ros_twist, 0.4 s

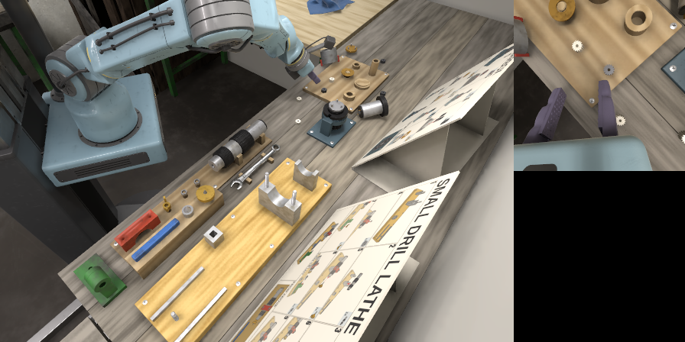R 646 -20 56, 63 -1 -78, -2 -100 0, 45. Base. Camera 254 -739 636, 17 60 -78, 95 -30 -2

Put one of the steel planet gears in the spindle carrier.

twist: {linear: {x: 0.006, y: -0.022, z: 0.002}, angular: {x: 0.02, y: -0.01, z: -0.02}}
gripper: {position: 0.023}
cmd_vel: {linear: {x: 0.000, y: 0.000}, angular: {z: 0.000}}
